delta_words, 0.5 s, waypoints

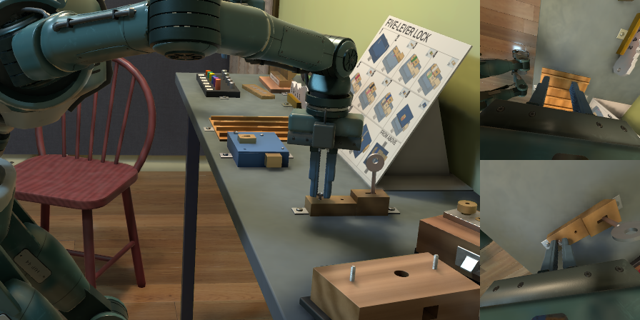R 148 399 1185, 1 100 -1, 98 -1 -18, 10. L 6 290 1779, 0 100 1, 99 0 16, 41. Base. Camera 438, 2 29 96, 100 -5 0

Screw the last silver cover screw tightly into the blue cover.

R up 8 away 1 close 9 L near 1 cw 1 B500500500
